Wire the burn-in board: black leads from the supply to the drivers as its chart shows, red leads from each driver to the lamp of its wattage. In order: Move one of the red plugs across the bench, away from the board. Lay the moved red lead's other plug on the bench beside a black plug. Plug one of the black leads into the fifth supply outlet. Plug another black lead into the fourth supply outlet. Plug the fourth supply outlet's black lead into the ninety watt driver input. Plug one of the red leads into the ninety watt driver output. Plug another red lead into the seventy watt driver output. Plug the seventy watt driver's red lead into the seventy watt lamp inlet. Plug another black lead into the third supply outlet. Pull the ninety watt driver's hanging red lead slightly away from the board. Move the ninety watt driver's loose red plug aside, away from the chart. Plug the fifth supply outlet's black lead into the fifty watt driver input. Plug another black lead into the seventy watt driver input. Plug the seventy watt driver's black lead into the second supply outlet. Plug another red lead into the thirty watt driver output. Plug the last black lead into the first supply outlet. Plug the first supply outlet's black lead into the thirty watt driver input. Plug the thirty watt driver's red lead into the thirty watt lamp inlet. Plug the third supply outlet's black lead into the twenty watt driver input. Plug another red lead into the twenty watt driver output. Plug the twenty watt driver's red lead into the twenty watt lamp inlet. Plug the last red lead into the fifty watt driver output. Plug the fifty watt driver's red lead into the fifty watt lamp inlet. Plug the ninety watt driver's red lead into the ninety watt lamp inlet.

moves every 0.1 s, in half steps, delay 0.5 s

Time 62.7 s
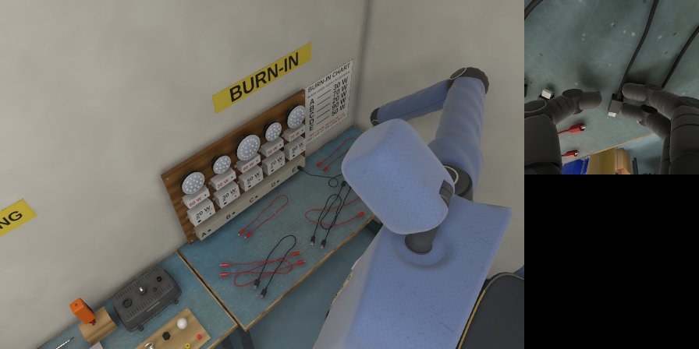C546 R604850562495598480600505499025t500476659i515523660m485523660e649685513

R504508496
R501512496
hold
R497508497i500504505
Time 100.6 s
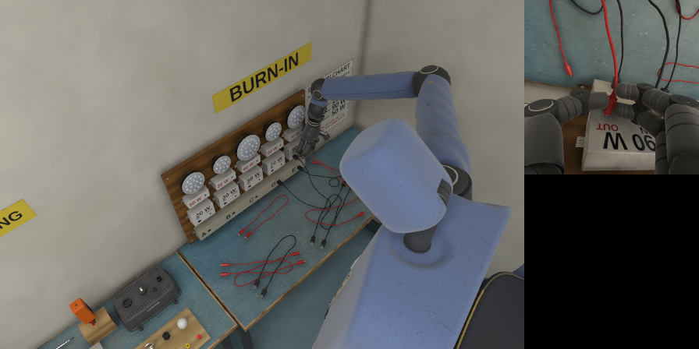C546 R527814577482598496441486420006t500485658i515514660m485513661e625688522

R492496506504500504500
R490496510i500489494
R487496510503500503500
R486494512
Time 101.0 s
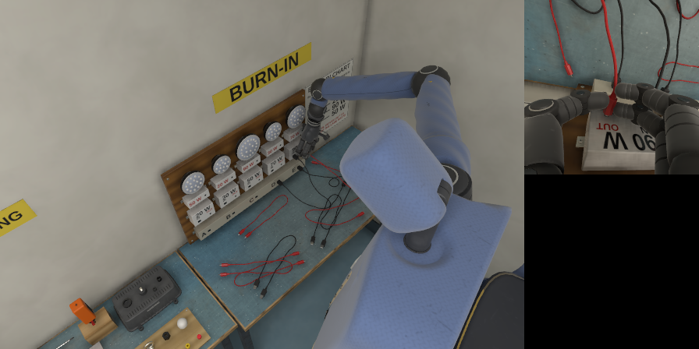C546 R527814577482598496441486420005t500485658i515513660m485513661e625688522

R487496510501500501500
hold
hold
R493496504
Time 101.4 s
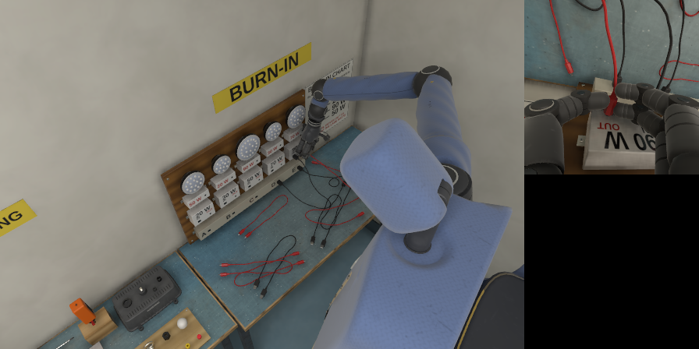C546 R526814579480598498441487420005t500486658i515513659m485513661e625688522

R497496500
R499496499
R499496496
hold
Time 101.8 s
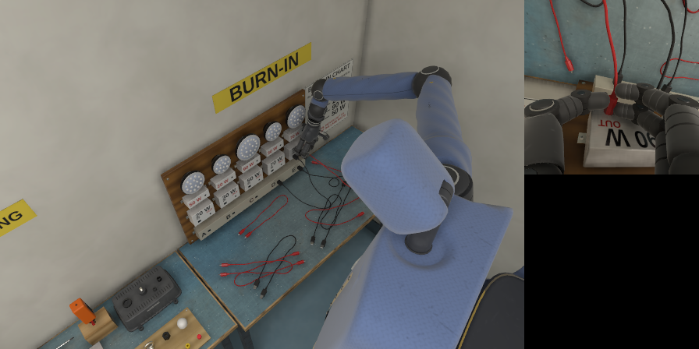C546 R526814579480598499441487420005t500486658i515513659m485513661e625688522

R497496497
hold
hold
Rt500512492i500491495m500488493
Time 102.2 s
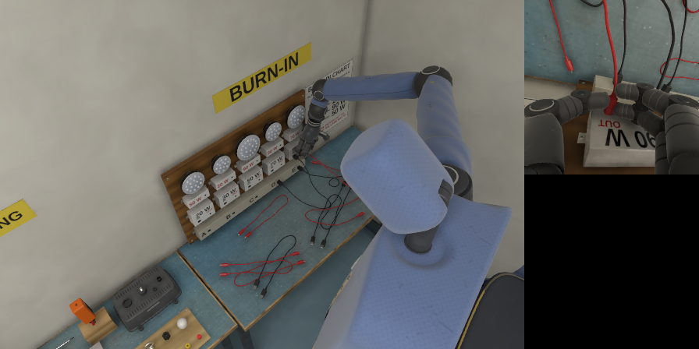C546 R526814579480598499441487420005t500486658i515513659m485513661e626688522

Rt500504497i500498498m500496496
Rt500494500i500506500m500505498
Rt500491502i500508501m500508499
Rt500491502i500508501m500509500
Rt500494501i500505501m500506501
Rt500499499i500502500
hold
R504496493
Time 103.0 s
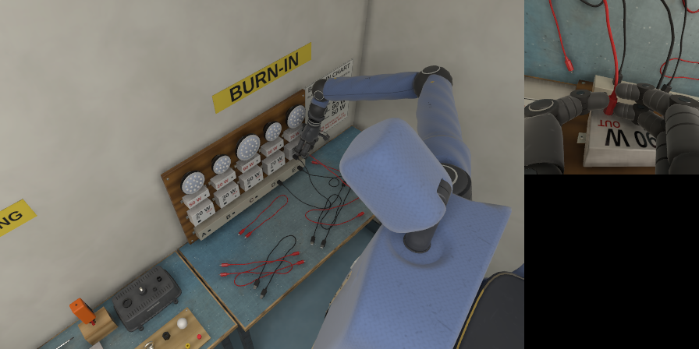C546 R526814579480598499441487420013t500481658i515518659m485516659e627688522

R508492489
R517482480
R525472468
R529468458501498499500m500499500
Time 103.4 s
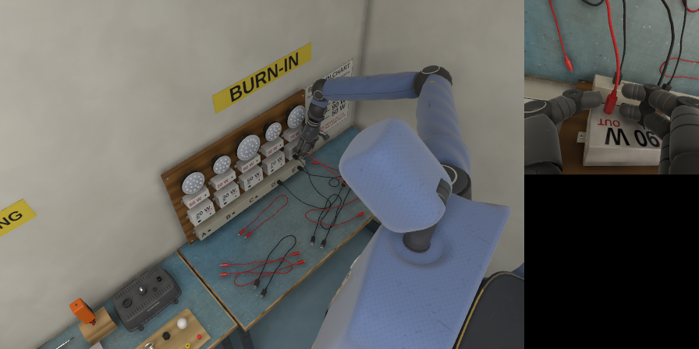C546 R526814579479598499441487420022t500477658i515522660m485522660e627688522

R523470450501496499500
R507472438500490500500
R487476424500482500500
R470480410500474497500
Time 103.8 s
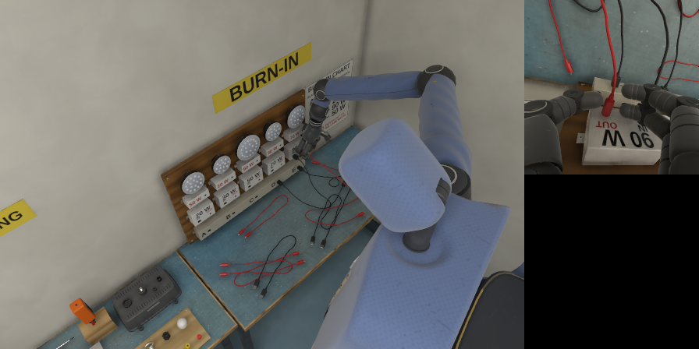C546 R529811575480598499441487420023t500477658i515522660m485522660e632686520

R456484399501468496500e482498507
R447488396503462497500e473500510
R443488398503456497500e462506513
R442492402503454497500e451508516
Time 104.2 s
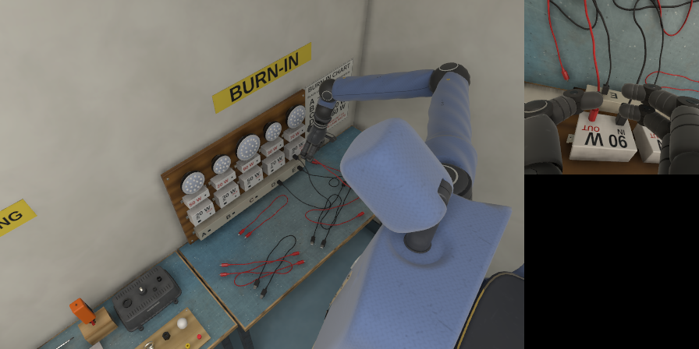C546 R531806563480598499447488416022t500477658i515522660m485521660e639683518

R436496405503452497500
R433502411503452497500
R429508415503450497500
R424512421503450500500
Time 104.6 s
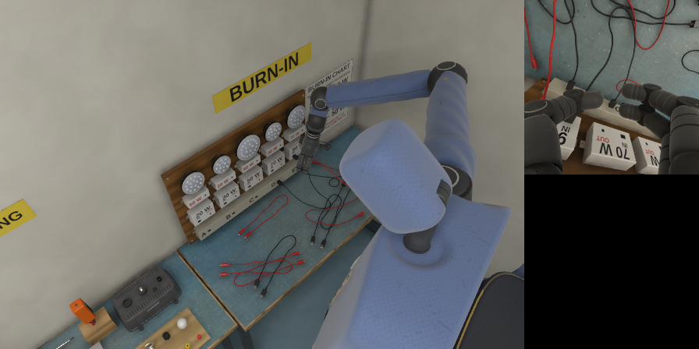C546 R521804543483598497471492405022t500477658i515522660m485521660e634683520

R421516426504450499500e408516517
R418520432504452499500
R411524436504450501500
R411530442504450501500
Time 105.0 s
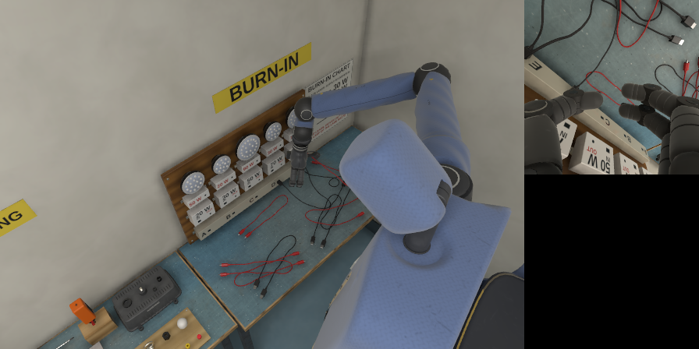C546 R507804524486599494505495400022t500477658i515522660m485521660e621686523

R410532446504452501500
R409538448506454503500
R411546451506456503500e397528492
R419556455504460501500e401530488
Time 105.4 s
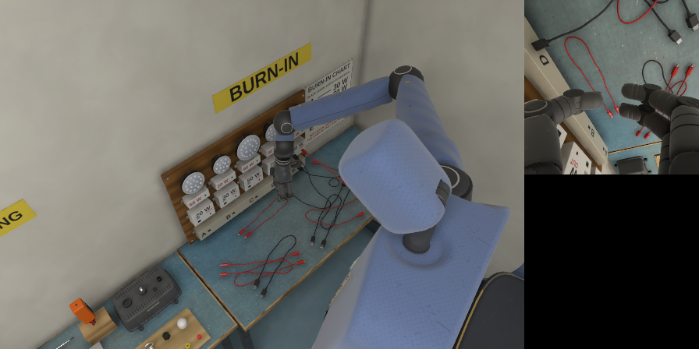C546 R490809511489599492540497408022t500477658i515522660m485521660e601690527

R430564460503464503500e415534484
R447572468503470503500e433540483
R467574479503476503500e454540484
R481566490503482503500e471536486
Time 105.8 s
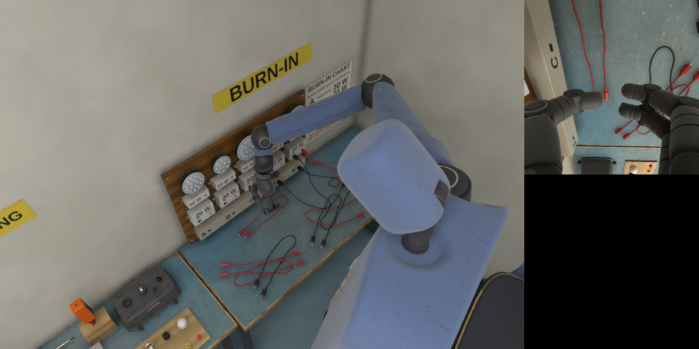C546 R469820499491599492571501430022t500477658i515522660m485521660e578696526

R494558494503486503500e486532489
R500542497e494526492
R500528497500498503500e497518494
R500514497
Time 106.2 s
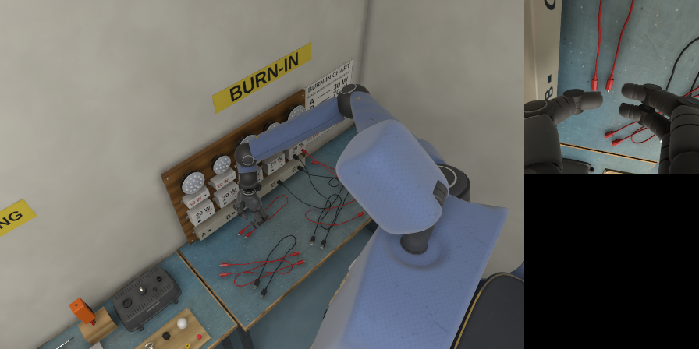C546 R458835494492599491584502446022t500477658i515522660m485521660e562703523

R501502499501500501500
hold
hold
hold
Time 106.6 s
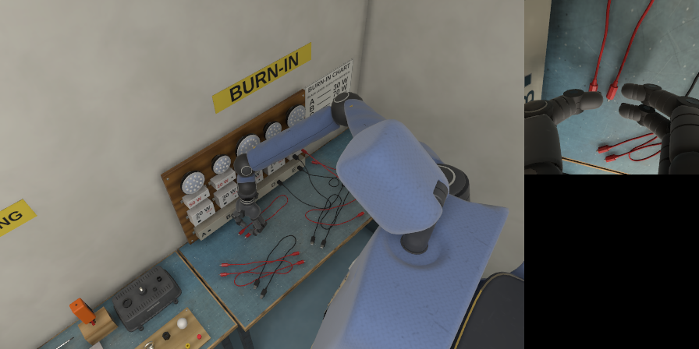C546 R458843494492599492587503450022t500477658i515522660m485521660e559708521

R500512492500506500500
R501528487499510501500
R503530489499508501500
R503520494500504500500
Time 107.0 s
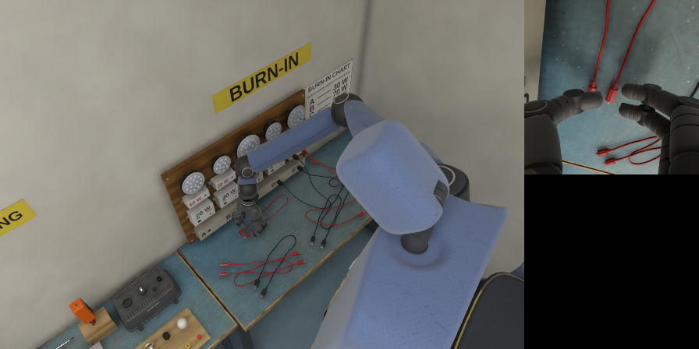C546 R458844494491599492587504450022t500477658i515522660m485521660e559709521

R500508497
R503502494
R514500486t500499501
R524500476
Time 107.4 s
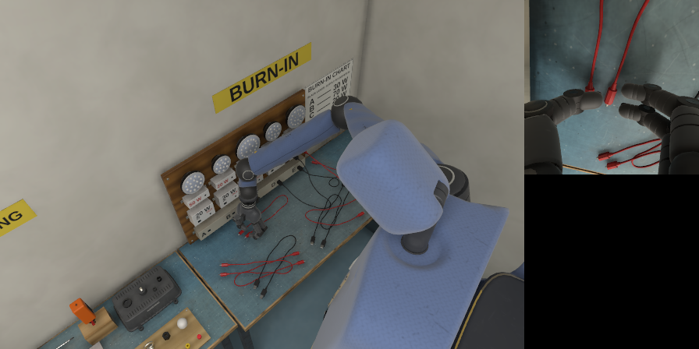C546 R458849493491599492584503446022t500477658i515522660m485521660e559712520

R526500473
R522498477
R510498490
R499498501
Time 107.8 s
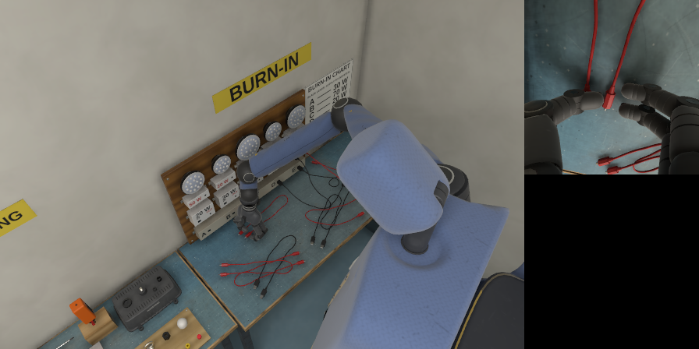C546 R460850491491599492584504446022t500477658i515522660m485521660e560713520

R496504507
R497508506
R501512501
R501510499
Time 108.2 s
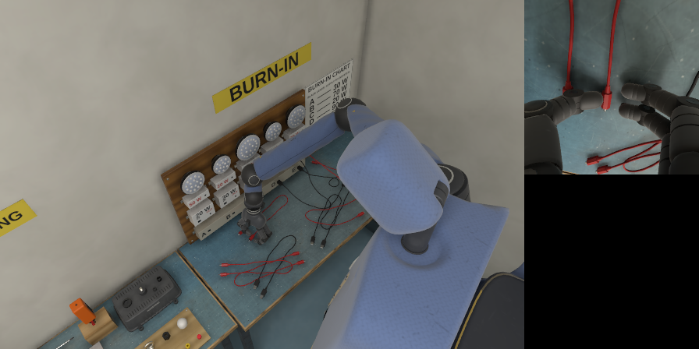C546 R463850488490599492584504446022t500477659i515522660m485521660e563713520

R501510499i500500502
hold
Ri500501504
hold
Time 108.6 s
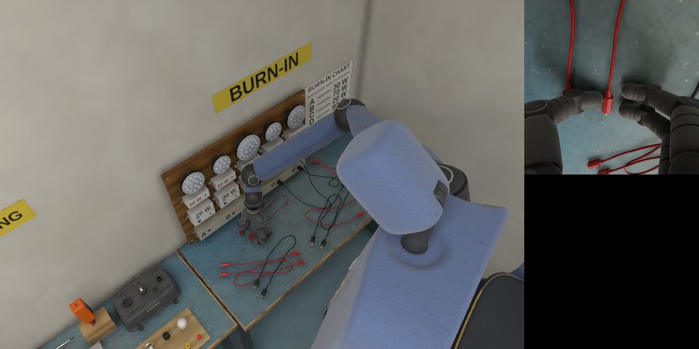C546 R462852489491599492584503446022t500477659i515521658m485521660e562714520

Ri500501505
R500504500t500505500i500495503m500495500
R496498501i500492502
R494500503i500497502m500495500
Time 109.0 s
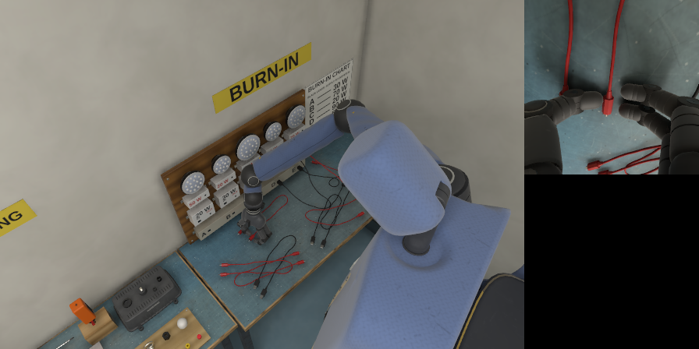C546 R463852489491599492584503446022t500477658i515521658m485521660e562714520

R497508500t500503500i500496501m500495500
R500510497t500503500i500497501m500496500
Rt500499500m500500501
Ri500501503m500499500
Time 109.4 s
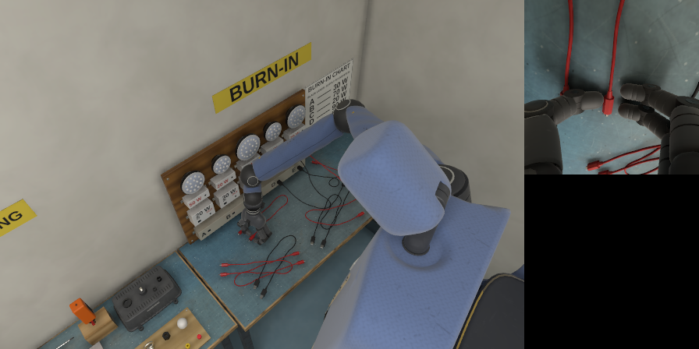C546 R462852489492599492584503446015t500480658i515517659m485518660e561714520

Rt500501500i500502502m500498499
R499508499t500503499i500501501m500496498
Rt500505498i500499501m500495498
hold
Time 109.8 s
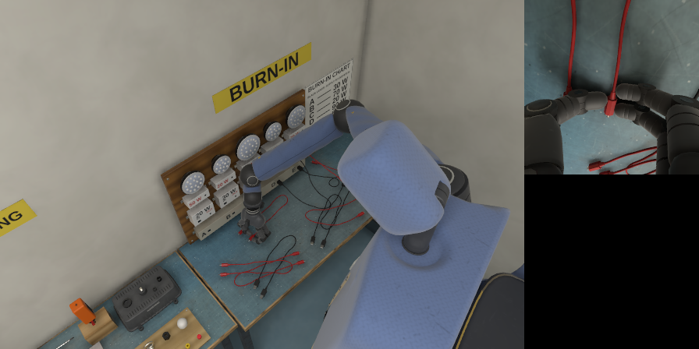C546 R462852490491599492584503446009t500482658i515514657m485515660e561714520

hold
Rt500503499i500499502
hold
R499504499t500506497i500497500m500494497
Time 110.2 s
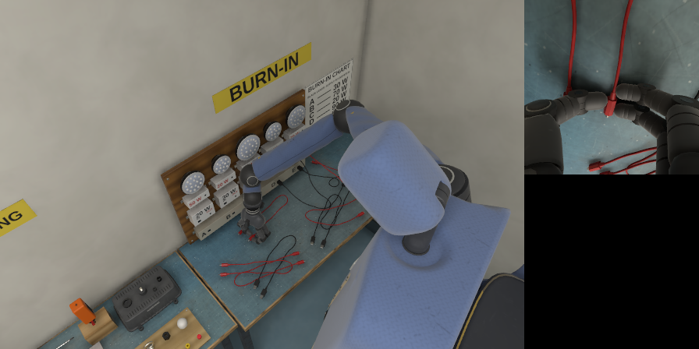C546 R462853490491599492584503446008t500484657i515514657m485514660e561714520

R499502499t500510495i500494499m500491495
R499498499i500493499
R500492497m500490495
R500478497t500509495
R500458497500504503500t500508496m500491496
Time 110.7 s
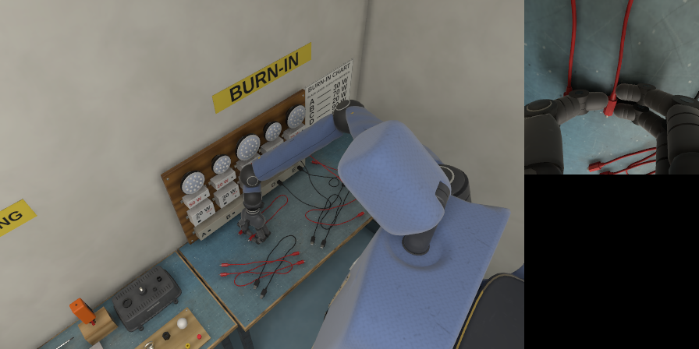C546 R462853490491599492584503446007t500484657i515514657m485514660e561714520

R503438500500510500500t500506497i500495499m500492497e516468512
R511430505500518500500e523464514
R519428515500526500500t500507496m500491496
R527434524500532500500t500509495i500493497m500490495
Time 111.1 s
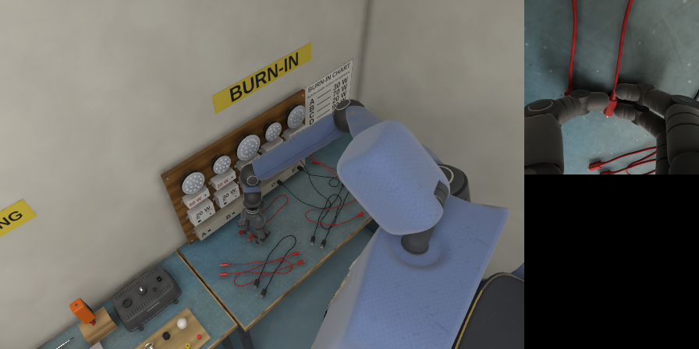C546 R462851490491599492584503446006t500485657i515513658m485513660e562714520

R539442535499538499500t500510495m500489495
R546446544500546500500t500511494i500492496m500489494
R553454551500552500500
R555462556500554500500
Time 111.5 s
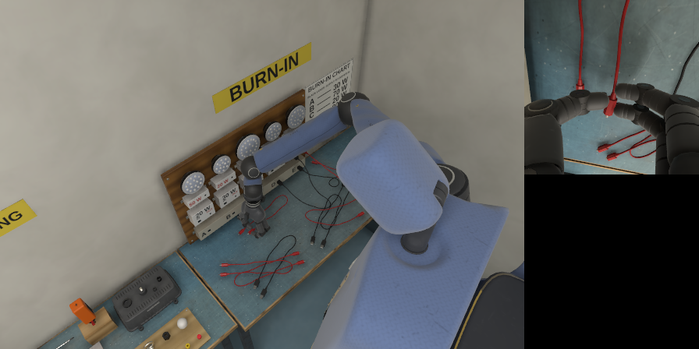C546 R464836492489599494575504434006t500485657i515513659m485513660e568707523

R556470557499554499500
R555472556500556500500e561480503
R555476553500556500500
R555478556501556499500
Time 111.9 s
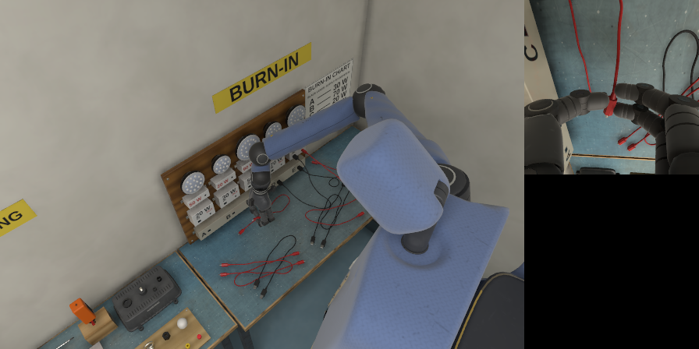C546 R473827500487599497553504415005t500485657i515513659m485513661e581702525

R556480554501556499500
R555478556500554500500
R558476561500554500500
R558476564501554499500
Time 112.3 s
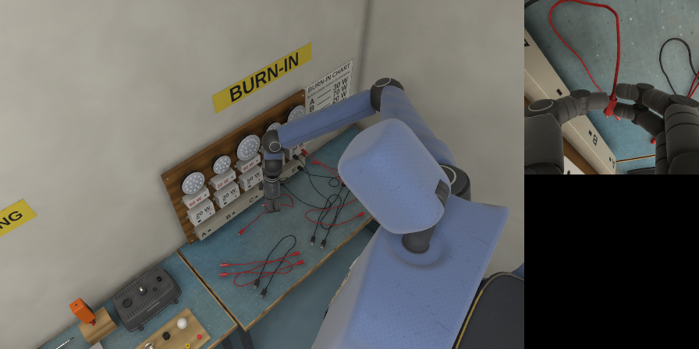C546 R486821514487599502510503401005t500485657i515513659m485513661e595698526

R553478566501550499500e540484496
R549480567500544500500e534482497
R541480567500538500500
R528482563501528499500
